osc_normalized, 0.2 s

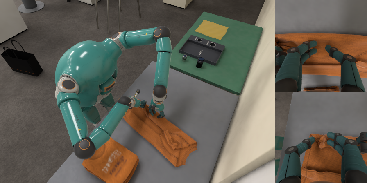R 352 51 51, -2 67 -74, 100 2 -1, 32, tips 0 -25 145, 12 24 147, -12 24 147. L 487 30 34, -1 -1 -100, 98 -20 0, 21, tips 0 20 145, 12 -19 147, -12 -19 147. Base. Camera 710 -526 1000, -34 53 -78, 84 54 0

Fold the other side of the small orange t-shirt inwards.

[0.004, 0.014, -0.018, 0.000, 0.000, 0.000, 0.50, 0.000, 0.000, 0.000, 0.000, 0.000, 0.000, 0.000, 0.000, 0.000, -0.022, 0.007, -0.033, 0.011, 0.009, 0.055, 0.66, 0.000, 0.000, 0.000, 0.000, 0.000, 0.000, 0.000, 0.000, 0.000, 0.000, 0.000, 0.000]
